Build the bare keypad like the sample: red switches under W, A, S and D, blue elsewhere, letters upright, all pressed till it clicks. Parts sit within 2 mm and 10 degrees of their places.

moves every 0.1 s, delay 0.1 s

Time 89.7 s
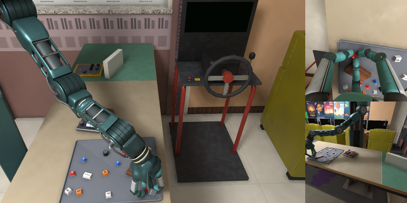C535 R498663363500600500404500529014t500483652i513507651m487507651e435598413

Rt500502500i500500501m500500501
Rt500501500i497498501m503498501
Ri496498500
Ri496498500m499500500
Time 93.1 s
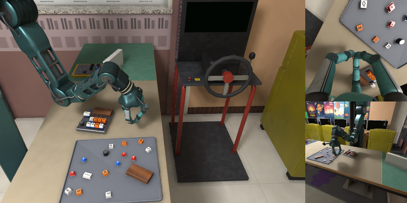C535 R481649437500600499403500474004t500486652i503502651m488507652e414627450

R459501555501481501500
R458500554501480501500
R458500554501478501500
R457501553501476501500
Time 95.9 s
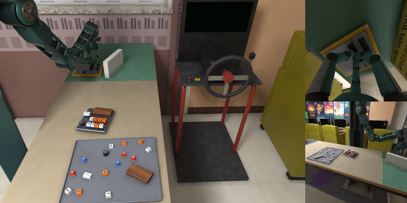C535 R409656584500600499554500416004t500486652i503502651m488507652e400617509

R500504500
R500502500
hold
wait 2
Ri497499498m504497498
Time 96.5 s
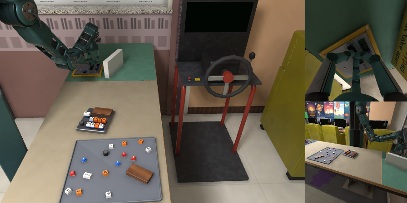C535 R409657584500600500554500416004t500486652i503502651m488507652e400617508

hold
hold
R501501499
R502501499500501500500
R502502499
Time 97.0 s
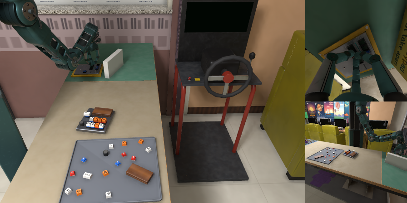C535 R410657584500600500554500416004t500486652i503502650m488507652e400617508

R501502500
R500504500
R500504500
R500504500
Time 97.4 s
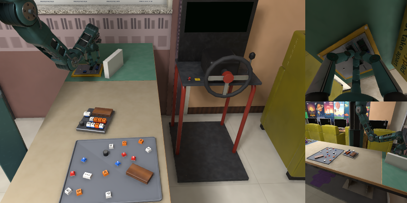C535 R410659584500600500553500415004t500486652i503502650m488507652e400618508

R500503500
hold
Rt500503498i498499499m504496497
Rm504496497
R500502500m504496497
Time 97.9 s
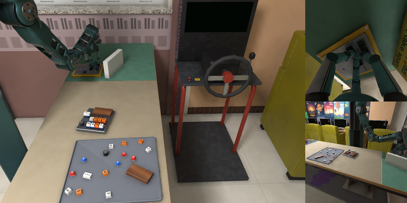C535 R410659584500600500553501415004t500486652i503502650m488507652e400618508

Rt500502499i499500499m503497498
Rt500501500i499500500m501499500
Rt500499500i501500500m499500500
Rt500498500i501501500m499501500
Rt500498500i502501500m498501500
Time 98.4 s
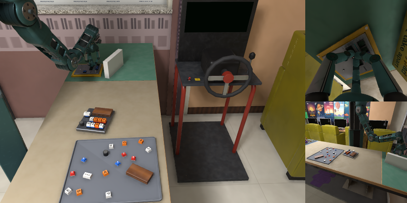C535 R410659584500600500553501415004t500486652i503502650m488507652e400618508

Rt500497500i503502500m497502500
Rt500497500
Rm497502501
R500500499t500501500m497502501
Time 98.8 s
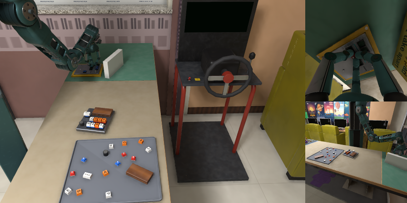C535 R410660584500600500553500415009t500483652i506503650m487508651e400618508

R500496499
R500491500m496502502
R500489501i504502501m499501501
R500491500t500499501i507504502m501499501
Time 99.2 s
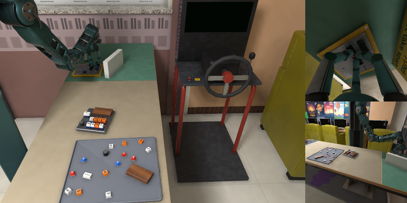C535 R410658583500600500553500415012t500484652i506504650m484509652e400618508

R500495500i507504502m502499500
hold
Ri503502501
hold
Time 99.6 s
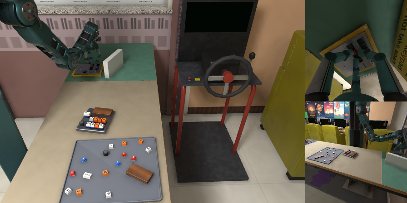C535 R410656584500600500553500415017t500483653i513508652m485509652e400617508

Rt500503500i498499500m502499500
R496500500t500505500i496498500m504498500
R493500499t500505500m504498500
R494501499t500505500i496498500m504497500
Rt500505500i496498500m505497500
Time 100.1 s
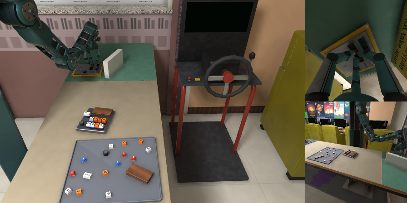C535 R409656584500600500553500415010t500487653i511507652m488507653e399617508

R499501500t500505500i496498500
R500502500t500506500i496497500m505497500
R500505500i495497500m505497500
R500508500t500504498i496497498m505497498
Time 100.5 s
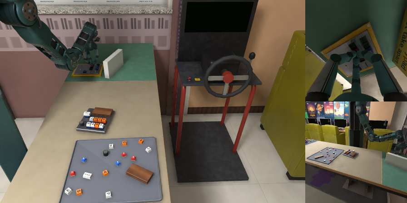C535 R408656583500600500553500415001t500492653i508505653m492505653e399618508

R500508500t500506497i493496496m507496496
R500509500t500508496i491495494m510494494
R500509500
hold
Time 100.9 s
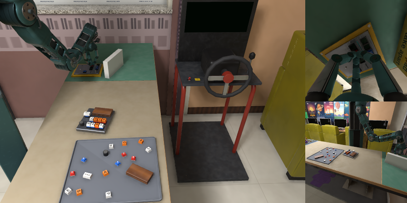C535 R408658583500600501553501415000t500493653i506504653m492504654e399618508

hold
Rt500509496i491495495m511494494
R501501500i490494494m512493493
R501495500t500510495i488493493m513492492
R500491500t500508496i492495495m510494494
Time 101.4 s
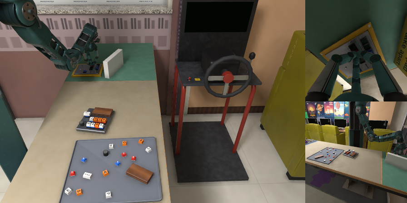C535 R408658583500600501553501415000t500493653i506504653m493504654e399618508

R500489500i493496496
R500492499t500507496i492495495m510494494
Rt500509495i490494494m511494493
Rt500510495i489494494m512493493
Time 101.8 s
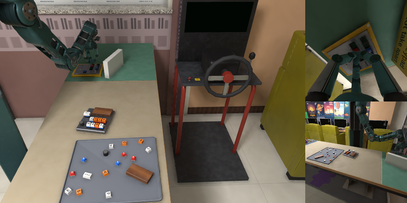C535 R408654583500600500553500415000t500494653i506503653m493504653e399617509

Rt500511494i488493492m513492491
R500499498i487493492
R499494487t500506496i493496495m508495494
R498489474500501500500t500494498i504502498m497502498
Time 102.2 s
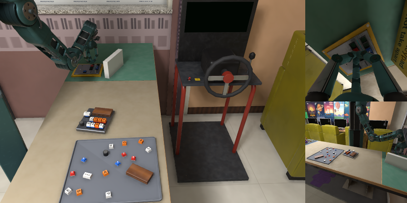C535 R408654583500600500553500415000t500494653i506504653m493504653e399617508

R499489458500503500500t500487499i511506500m490506499
R501492445499504500500t500487500i511506501m490506500
R506496436499506500500
R511498433499509500500
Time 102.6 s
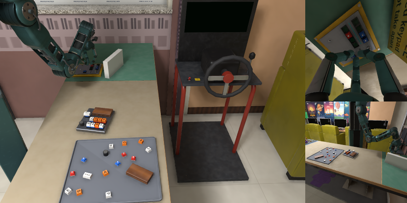C535 R407650568500600501551500414016t500483652i514508652m486508652e397624498

R516500433499512500500t500500501
R520500434499514500500t500501500
R525500435499517500500
R529500436499520500500
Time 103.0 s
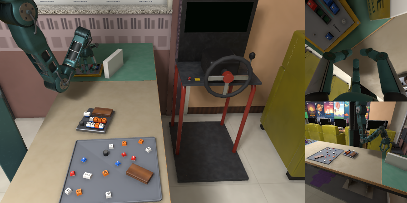C535 R413649541500600501537501407024t500480653i517510653m483510652e394631477

R533501438498524500500
R535501440498527500500
R537501441499530500500
R539500442499532499500
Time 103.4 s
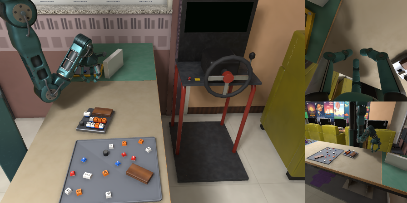C535 R425649515499600501506501400023t500481652i518510653m483510652e387633464

R540500443499533499500
R541500443498534499500
R542501443498533500500
R542501443499532500500
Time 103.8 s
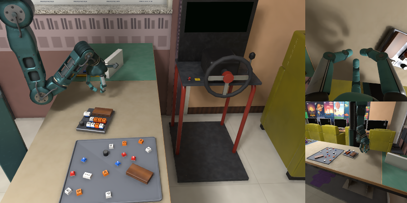C535 R440649492500600501461501408023t500481652i518510653m483510652e384633461

R541500442499531499500
R540500441498529499500
R538500440498527499500
R537500439499525500500
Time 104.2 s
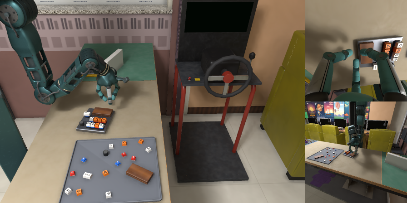C535 R456649469500600501426500433023t500481652i518510653m483510652e392633461

R534500437499524500500
R531500436499523499500
R526500434499521499500
R522500433499520500500
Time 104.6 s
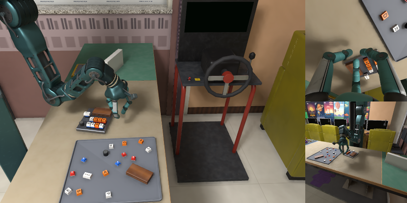C535 R469649444500600501408500461023t500481652i518510653m483510652e403631455

R517502432499519500500
R512505435498518499500
R507507446498514499500
R503508459499510500500
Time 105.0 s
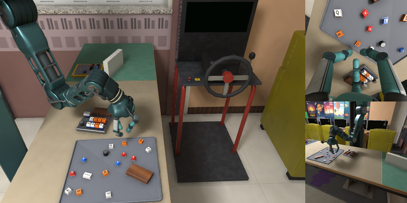C535 R475650417500600501401500487023t500481652i518510653m483510652e411627445

R501511471499507500500
R500513480499505499500
R500512490499503499500
R500509496
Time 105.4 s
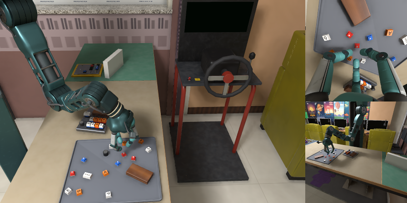C535 R476654404500600500400500498023t500481652i518510653m483510652e412626440

R500505499
R500503500
hold
R500501500
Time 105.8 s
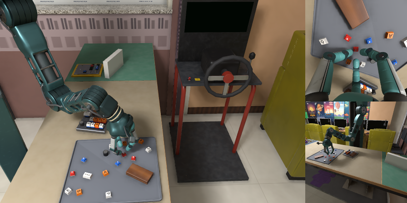C535 R476657403500600500400500499023t500481652i518510653m483510652e411626441

hold
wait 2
R500502502500502501500
R500504503501504501500
R500507502
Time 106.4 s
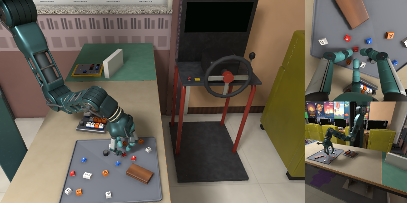C535 R476658403500600500400500500023t500481652i518510653m483510652e411626441

R499510501500501500500
R499511500
R500510501
R500506500
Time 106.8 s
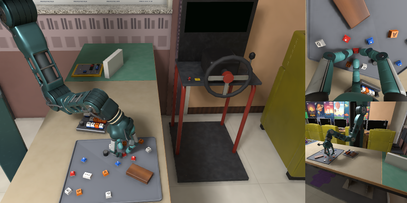C535 R476661403499600500400499503023t500481652i518510653m483510652e410627442

R500503500
R500501500
hold
hold
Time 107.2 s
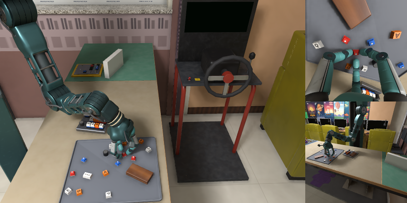C535 R476663403500600500400500503023t500481652i518510653m483510652e409627442

R500500500
Rt500503500i497498500m502499500
Rt500505500i495497500m504498500
Rt500505500
Rt500505500i495497499m504498500
Rt500499500i499499499m504498500
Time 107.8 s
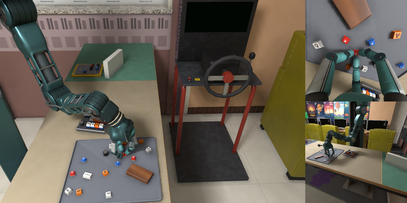C535 R476663403500600500400500503015t500485653i514508653m486508652e409627442

Rt500499500m504498500
Rm504497500
Rm505497500
hold
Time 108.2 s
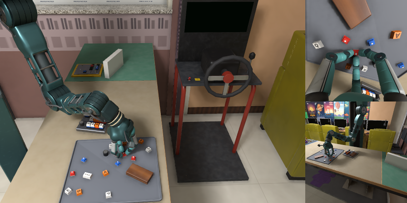C535 R476663403500600500400500503012t500484653i514508653m490506653e409627443

Rm505497500
Rt500503499i497498499m502499499
Rt500506497i494496497m505497496
Rt500505498i495497498m503498497
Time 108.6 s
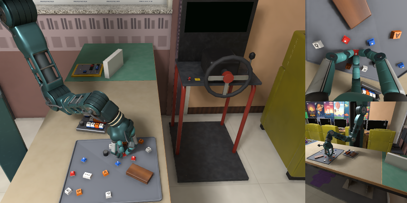C535 R476663403500600500400500503008t500485653i513508652m494503652e409627443

Ri495497497
Ri495497498
hold
Rt500504499
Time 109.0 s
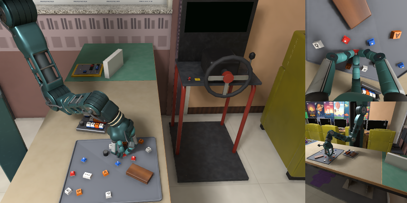C535 R476663403500600500400500503005t500486652i512507652m496502651e409627443

R500500500
R500498500t500504498
R500495500
R500492500t500504498i495497497
R500488501
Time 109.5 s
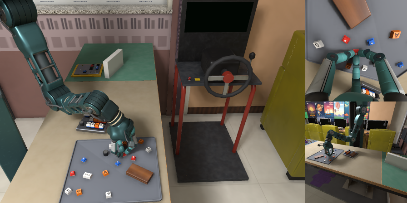C535 R476662404500600500400500503005t500486652i512507652m496502651e410627442

R500482508500498500500
R500477518500495500500
R499477534500489500500
R497481549500484500500
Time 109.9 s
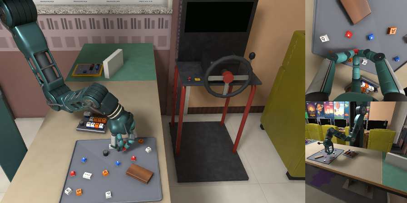C535 R476655407500600500400500499005t500486652i512507652m496502651e411627442

R493488560501480500500
R488493564501478501500
R482497565501476501500
R477499565500475500500
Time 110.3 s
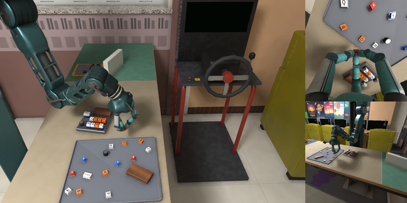C535 R473649429500600500403500474005t500486652i512507652m496502651e408629450

R473501563501473500500
R470501562501472500500
R468500560501470499500
R466500559501468499500
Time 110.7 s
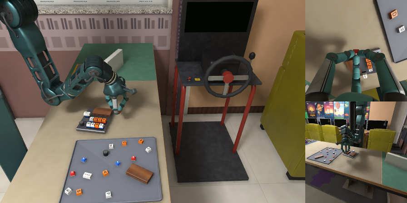C535 R464649455500600499420500441005t500486652i512507652m496502651e398632458

R464500558501465499500
R463500558501463499500
R463500557501462499500
R464500556501462499500
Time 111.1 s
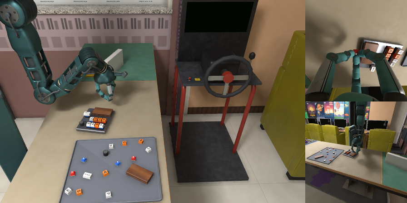C535 R450649479503600499456501410005t500486652i512507652m496502651e389633462

R465500555501461499500
R465500555501461499500
R465500557502462499500
R465500558502463499500
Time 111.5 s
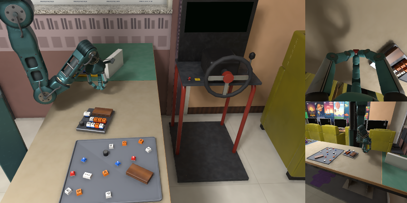C535 R436649501505600501508500400005t500486652i512507652m496502651e387633462

R465500559502465500500t500505498i494496497m501500500
R466500560501467501500
R468500562501470501500
R470500563501472501500
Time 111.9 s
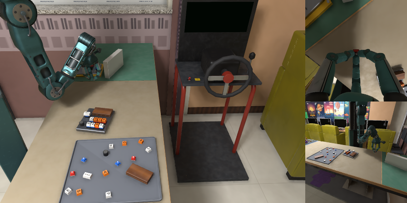C535 R422649525505600504555501416005t500486652i512507652m495503651e393632470

R472500564499476502500
R475501564498479503500
R481502565498483503500
R487504563498486502500
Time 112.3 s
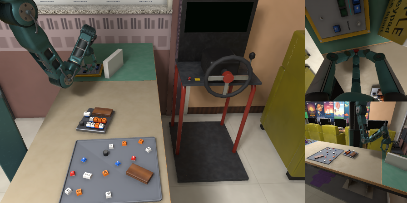C535 R411649550502600503580500440005t500486652i512507652m495503651e399627489

R494505553499491501500
R499506540499495501500
R502509528500497501500
R502511520
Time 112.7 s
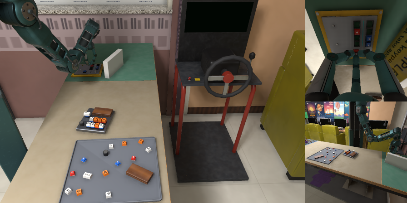C535 R408651572500600499588500452005t500486652i512507652m495503651e402618506

R501511511
R500509505
R500507501
hold
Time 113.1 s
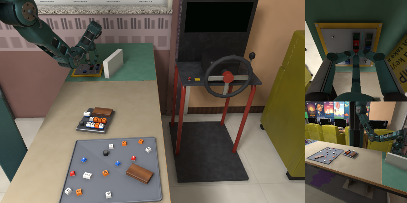C535 R408655577500600500588500453005t500486652i512507652m495503651e402616510

R500502500
hold
hold
hold
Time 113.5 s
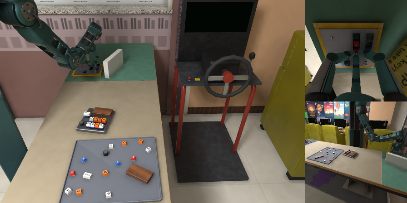C535 R408657577500600500588500453005t500486652i512507652m495503651e402616509

hold
R501503500
R501505500
R501506500
R500505500
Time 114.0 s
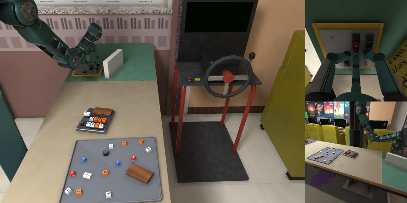C535 R408658577500600500588500453005t500486652i512507652m495503651e402616509

R500504500
R500503500
hold
hold
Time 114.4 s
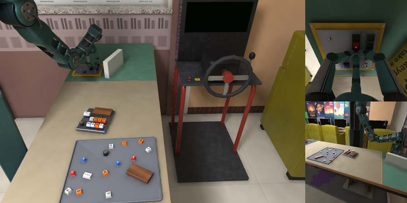C535 R408659577500600500588500453005t500486652i511507652m495503651e402617509

Rt500504498i496498498
Rt500501500i499499500
Rt500499500i501500500m499500500
Rt500499500i501501500m499501500
Rt500498500i502501500m498501500
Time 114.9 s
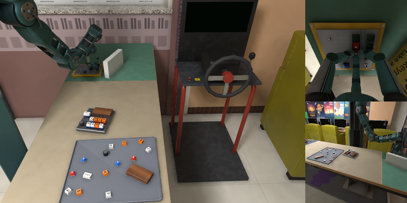C535 R408659577500600500588500453006t500485653i512507652m495503651e402617509

Rt500498500i503501500m497502500
Rt500497499i503502500
Ri504502500
Rt500499500m497502501
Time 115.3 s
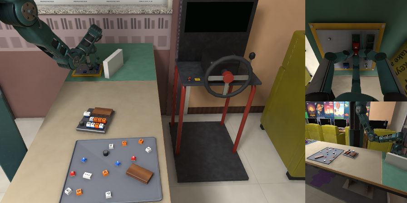C535 R408659577500600500588500453012t500483652i514508651m492504651e402617509

R500500500t500501501i500500501m494504501
hold
R500495500m495503501
R500491500
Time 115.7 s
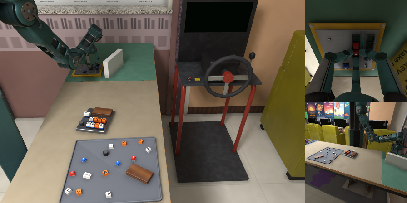C535 R408660577500600500588500453017t500483653i515509652m487507652e402617509

R500489500
R500491500
hold
R500498500
